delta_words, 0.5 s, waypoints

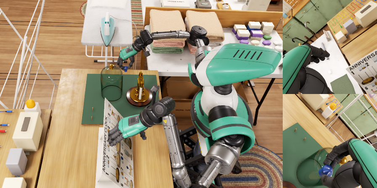R -11 1057 1180, -2 100 5, -97 -1 -22, 19, tips 15 28 124, 23 62 125, 6 63 125, -10 43 56, -22 42 51. L 13 844 563, 0 100 0, 100 0 4, 96, tips 15 12 123, 21 -106 124, 4 -106 125, -13 -107 122, -28 -104 102. Base. Camera 1336, 5 73 68, 100 -7 0

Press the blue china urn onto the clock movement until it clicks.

R right 92 down 51 away 11 ccw 19 tipright 1 close 14t501514497i499494498m500493497r500500500l501499501 L right 0 tipaway 0 B500500500
